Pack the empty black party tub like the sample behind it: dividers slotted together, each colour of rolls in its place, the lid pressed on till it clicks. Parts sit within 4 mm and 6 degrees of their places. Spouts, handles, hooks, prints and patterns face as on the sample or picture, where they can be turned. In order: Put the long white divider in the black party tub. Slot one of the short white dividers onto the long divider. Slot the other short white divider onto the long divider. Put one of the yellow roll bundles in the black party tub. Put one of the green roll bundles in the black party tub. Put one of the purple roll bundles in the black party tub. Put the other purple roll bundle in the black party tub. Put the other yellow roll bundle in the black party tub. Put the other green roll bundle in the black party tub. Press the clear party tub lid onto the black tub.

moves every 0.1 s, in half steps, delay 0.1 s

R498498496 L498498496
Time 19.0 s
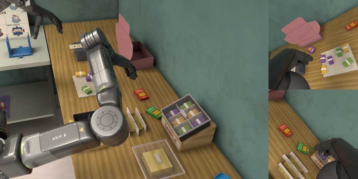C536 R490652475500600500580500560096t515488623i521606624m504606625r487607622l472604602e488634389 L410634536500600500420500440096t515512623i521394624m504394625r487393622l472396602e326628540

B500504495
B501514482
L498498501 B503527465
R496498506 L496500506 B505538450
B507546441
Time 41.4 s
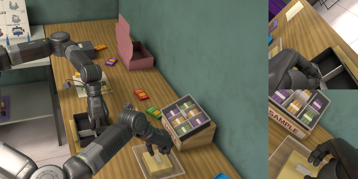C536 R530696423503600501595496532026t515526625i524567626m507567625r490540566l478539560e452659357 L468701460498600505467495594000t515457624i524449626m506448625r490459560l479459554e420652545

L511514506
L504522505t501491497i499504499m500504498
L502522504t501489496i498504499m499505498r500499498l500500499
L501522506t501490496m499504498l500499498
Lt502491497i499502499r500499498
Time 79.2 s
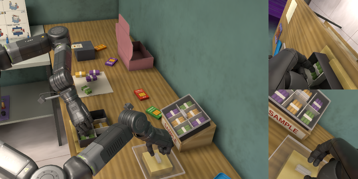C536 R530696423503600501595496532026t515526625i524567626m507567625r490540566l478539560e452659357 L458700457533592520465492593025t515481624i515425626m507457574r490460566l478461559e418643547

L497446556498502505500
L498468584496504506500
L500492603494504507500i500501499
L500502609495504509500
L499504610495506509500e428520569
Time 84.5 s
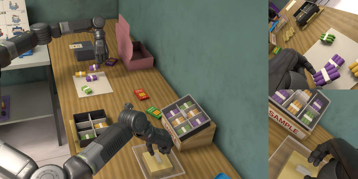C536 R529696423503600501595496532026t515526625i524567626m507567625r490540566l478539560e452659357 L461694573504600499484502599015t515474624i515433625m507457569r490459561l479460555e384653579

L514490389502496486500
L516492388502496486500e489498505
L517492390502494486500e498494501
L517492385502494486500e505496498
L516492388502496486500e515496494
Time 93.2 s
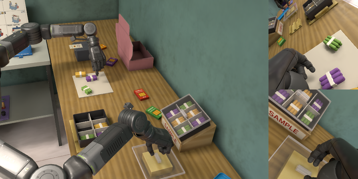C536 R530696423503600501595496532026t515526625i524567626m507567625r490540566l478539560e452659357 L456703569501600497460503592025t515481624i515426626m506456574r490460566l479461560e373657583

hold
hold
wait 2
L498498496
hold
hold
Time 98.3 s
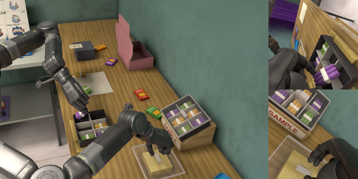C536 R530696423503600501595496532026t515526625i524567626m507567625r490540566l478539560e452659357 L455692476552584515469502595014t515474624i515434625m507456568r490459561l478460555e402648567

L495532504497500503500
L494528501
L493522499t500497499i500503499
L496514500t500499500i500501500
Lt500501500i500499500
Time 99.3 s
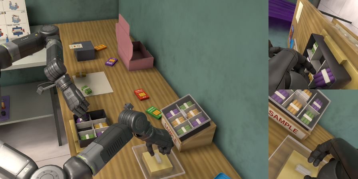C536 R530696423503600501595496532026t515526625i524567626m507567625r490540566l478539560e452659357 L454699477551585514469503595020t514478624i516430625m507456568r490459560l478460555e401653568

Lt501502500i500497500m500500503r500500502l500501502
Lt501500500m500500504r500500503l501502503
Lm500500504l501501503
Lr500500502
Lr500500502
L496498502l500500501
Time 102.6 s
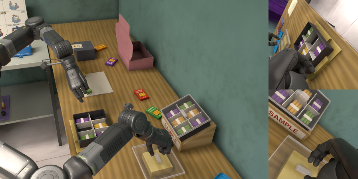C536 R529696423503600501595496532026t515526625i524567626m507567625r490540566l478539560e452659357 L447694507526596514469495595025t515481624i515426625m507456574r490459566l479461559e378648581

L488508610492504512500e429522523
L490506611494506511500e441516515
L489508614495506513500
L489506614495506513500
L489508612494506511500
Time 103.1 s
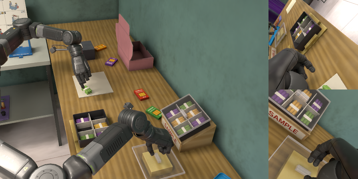C536 R529696423503600501595496532026t515526625i524567626m507567625r490540566l478539560e452659357 L444696536515599507474498596025t515481624i515426625m507456574r490459566l479461559e362653586

L490508611494506511500
L490506611492504512500
L490506611492504512500
L491508607494506511500e519498498
L491510598496506511500
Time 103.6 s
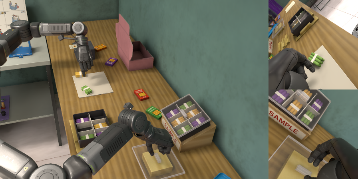C536 R529696423504600501595496532026t515526625i524567626m507567625r490540566l478539560e452659357 L441699566505600498478503598025t515481624i515426625m507456574r490459566l479461559e361655586

L495516572499502507500
L497522543
L497516519
L497504503503502501500
hold
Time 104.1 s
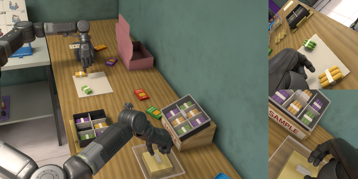C536 R529695423504600501595496532026t515526625i524567626m507567625r490540566l478539560e452659357 L441703577501600497480503598025t515481624i515426625m507456574r490459566l479461559e365656586

L499498498
hold
L500510496500498500500
L501522493
L500526496
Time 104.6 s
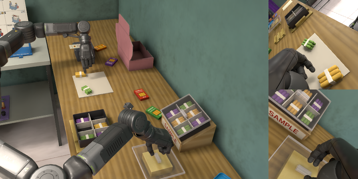C536 R529696423503600501595496532026t515526625i524567626m507567625r490540566l478539560e452659357 L441706577501600498479502598025t515481624i515426625m507456574r490459566l479461559e365657586

L501522497t500497500i500502500
L499514498t500495500i500504500
L499506498t500495500i500504500
Lt500495500i500504500
Lt500496500i500504500
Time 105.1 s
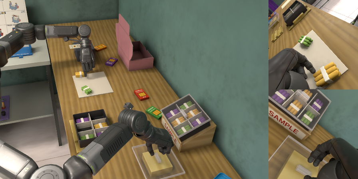C536 R529696423503600501595496532026t515526625i524567626m507567625r490540566l478539560e452659357 L441709577501600498479502598018t515476625i515430625m507456574r490459566l479461559e365658585

Lt499500500i500504500
Lt500497499i500503499m500500499r500500499
Lt500496499i500503499m500500497r500500497l500500498
Lt500494499i500504499
Lm500500497r500500497l501500497
L498496496m500500497r499500497
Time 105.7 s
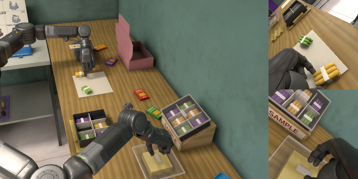C536 R529696423503600501595496532026t515526625i524567626m507567625r490540566l478539560e452659357 L441709577501600498479502598015t515474624i515431625m507456572r491459564l479461558e365658585

Ll500499498
Lt501496499m500500498
hold
hold
L499474498
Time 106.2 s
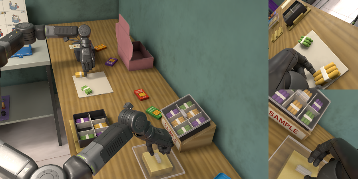C536 R529696423503600501595496532026t515526625i524567626m507567625r490540566l478539560e452659357 L441709576501600498479502598014t515473624i515432625m507456568r490459561l478460555e365658585

L498450496
L500428480499500498500e500476500
L504424459500500496500e498474501
L510444428503498492500e487482501
L514474404504496489500e486494502
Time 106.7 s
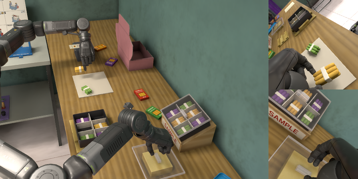C536 R529696423503600501595496532026t515526625i524567626m507567625r490540566l478539560e452659357 L442695571503600498479503598014t515473624i515432625m507456568r490459561l478460555e363653586

L517486390503496488500e494498501
L516490388502496486500e500498500
L517492390502496486500e508496499
L517492390502496486500e516494497
L516490388502498486500
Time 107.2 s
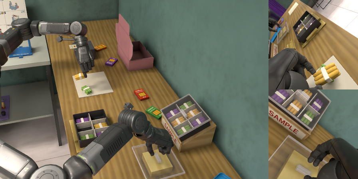C536 R529696423503600501595496532026t515526625i524567626m507567625r490540566l478539560e452659357 L447692542515599502476502597014t515473624i515432625m507456568r490459561l478460555e364652585

L515492391502498486500
L516492388502496486500
L516492388502496486500
L517492390502496486500t499497500r500499499e559480480
L517492390504496485500e568472472
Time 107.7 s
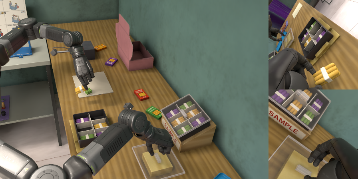C536 R530696423503600501595496532026t515526625i524567626m507567625r490540566l478539560e452659357 L452690513527596506473502596014t515473624i515432625m507456568r490459561l478460555e377649582

L515490391504496485500e574472465
L515492391502498486500e579472456
L516492392502498486500i501504499e582476448
L515492391502496486500e583478441
L514492393502496486500
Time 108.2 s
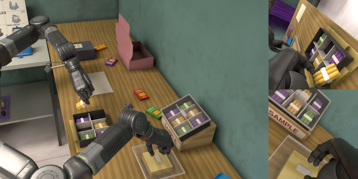C536 R530696423503600501595496532026t515526625i524567626m507567625r490540566l478539560e452659357 L457688484539592510471502596014t514473625i515432625m507456568r490459560l478460555e398642569

L513494402503496488500
L510504428500498491500t501496499
L505516458500498496500
L502514484
L498504496499500498500
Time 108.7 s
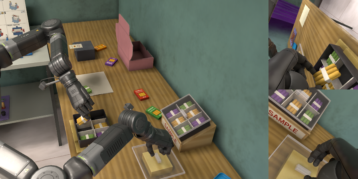C536 R530696423503600501595496532026t515526625i524567626m507567625r490540566l478539560e452659357 L460690464545588513469502595013t515473624i516433625m507456568r490459560l478460555e411641556

hold
hold
hold
hold
L497498503
L498498505
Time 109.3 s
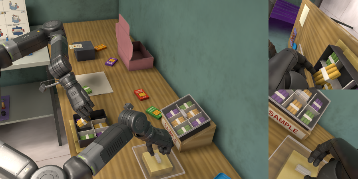C536 R530696423503600501595496532026t515526625i524567626m507567625r490540566l478539560e452659357 L460690464545588512469503595013t515472624i516433625m507456568r490459560l478460555e411642557

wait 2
L496498502
hold
L498506501501498502500
L499522503500498504500
L498532501499496507500
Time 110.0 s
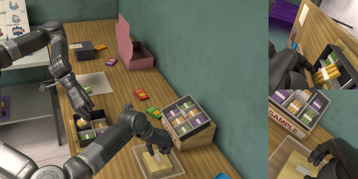C536 R530696423503600501595496532026t515526625i524567626m507567625r490540566l478539560e452659357 L460693465544589513468502595013t515472624i516433625m507456568r490459560l478460555e411643557

L496534502e505516498
L496530500499498503500
L493526499
L493518499t501498500i500502500
L496508500t500499500i500501500
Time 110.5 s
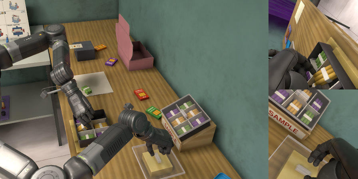C536 R530696423503600501595496532026t515526625i524567626m507567625r490540566l478539560e452659357 L459701464541590513466502594013t515473624i516432625m507456568r490459560l478460555e412647556

Lt500501500i500499500
Lt500502500i500498500
L496496502t500503500i500498500
L496494502t500503500i500497500
L498494501t500503500
Lt500503500m500500503r500500502l500500502
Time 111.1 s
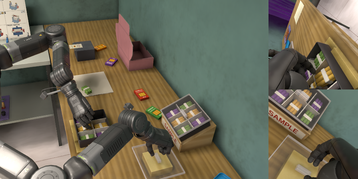C536 R530696423503600501595496532026t515526625i524567626m507567625r490540566l478539560e452659357 L459701464541590513466502594019t515476625i515429625m507456568r490459560l478460555e412647556

Lm500500504r500502503
Lm499500504r500502503
Lt500501500m499500503r500501503l500500502
L492498508502500504500t500502500i500498500
L485496515505498506500
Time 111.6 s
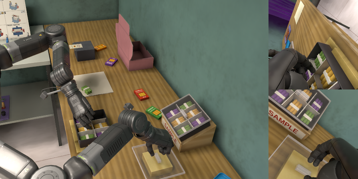C536 R530696423503600501595496532026t515526625i524567626m507567625r490540566l478539560e452659357 L459701464541590513466501594022t515479625i516428625m506456573r490460564l478460558e412647556

L477498523509498509500r500499501
L475504527509496511500l501501501
L479510522507498510500r500500501
L488518512
L493516503501500502500
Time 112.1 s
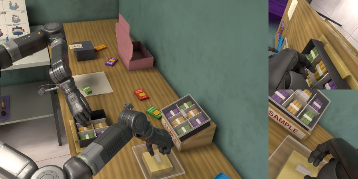C536 R530696423503600501595496532026t515526625i524567626m507567625r490540566l478539560e452659357 L454702470533592520465493593024t515480625i516426625m506456574r490460566l479461559e410645558

L491506500
L489500500
hold
hold
Li499499501
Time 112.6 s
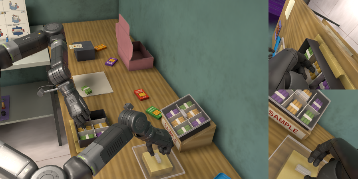C536 R530696423503600501595496532026t515526625i524567626m507567625r490540566l478539560e452659357 L453704470533592520465493593024t515480625i515425626m506456574r490460566l479461560e410646558

hold
hold
L498500501
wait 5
Li500500499
Li501500499
hold
hold
L498474501i500501500
L497452503e492466501
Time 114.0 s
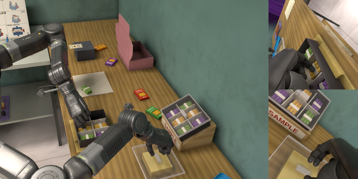C536 R530696423503600501595496532026t515526625i524567626m507567625r490540566l478539560e452659357 L453702470533592520465492593024t515480625i515425625m506456574r490460566l479461560e410645558

L498442521502510504500
L496450539501520508500
L497470556499528512500
L499494566499534512500
L498504569499536512500
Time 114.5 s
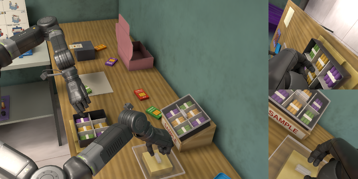C536 R530696423503600501595496532026t515526625i524567626m507567625r490540566l478539560e452659357 L453693480529595514484490598024t515480625i515426625m506456574r490460566l479461560e401642566

L498506569499538513500
L498506569499538513500
L498506569499538513500
L498506569499538513500e489520509
L497506567501538513500e495514504
